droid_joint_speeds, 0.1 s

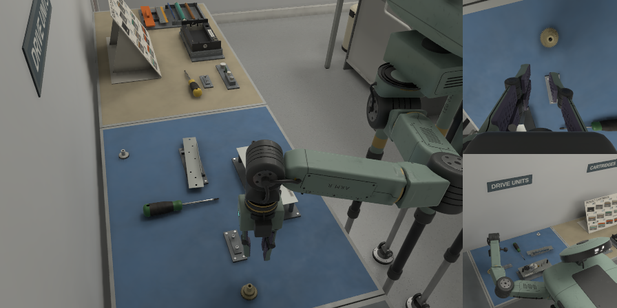R joints -76 101 81 92 78 99 83, 694 256 94, -1 -1 -100, 98 -19 -1, 28. Torso joints 590. Base. Camera 908 737 814, -22 -72 -66, -96 28 2

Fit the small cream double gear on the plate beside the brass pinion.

[0.11, -0.07, 0.09, -0.43, 0.13, -0.06, 0.31, 0.76, 0.000, 0.000, 0.000, 0.00]
